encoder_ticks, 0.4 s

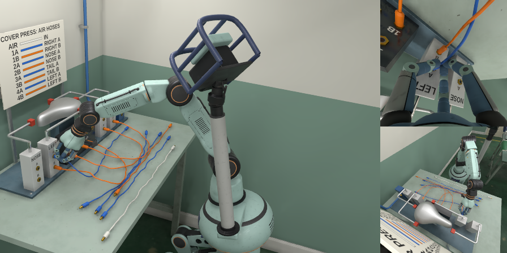R joints -27 18 84 -21 39 -62, 597 244 112, 49 8 -87, -17 99 0, 3, tips 0 -16 146, 8 2 148, -4 3 147. Torso joints 84. Base. Camera -206 1296 919, 23 -87 -44, -95 -30 10
1743,2249,3006,1807,2493,1343,3,0,-16,146,8,2,148,-4,3,147,84,0,0,2048

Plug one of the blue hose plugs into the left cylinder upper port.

1743,2249,3005,1808,2494,1342,19,0,-37,141,7,4,147,-7,4,147,84,0,0,2048
